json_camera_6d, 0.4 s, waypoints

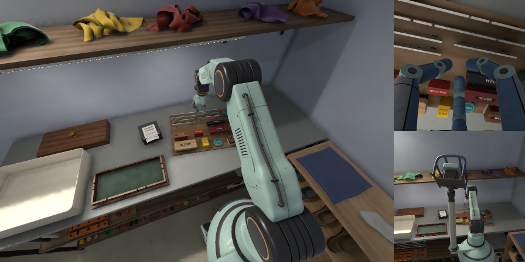R 25 -132 911, -2 53 85, 99 13 -6, 24, tips 0 -20 146, 17 10 146, -17 10 146. Base. Head -19 53. Camera 765, 0 -61 -80
{"arm": {"position": [0.025, -0.132, 0.911], "rotation": [0.138, -0.839, 0.527, 0.990, 0.127, -0.056], "gripper": 0.024, "thumb": [0.000, -0.020, 0.146], "index": [0.017, 0.010, 0.146], "middle": [-0.017, 0.010, 0.146]}, "base": [0.000, 0.000, 0.000], "head": [-0.323, 0.921]}

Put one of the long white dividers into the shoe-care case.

{"arm": {"position": [-0.008, -0.150, 0.935], "rotation": [0.348, -0.801, 0.488, 0.937, 0.308, -0.163], "gripper": 0.024, "thumb": [0.000, -0.020, 0.146], "index": [0.017, 0.010, 0.147], "middle": [-0.017, 0.010, 0.147]}, "base": [0.000, 0.000, 0.000], "head": [-0.323, 0.921]}
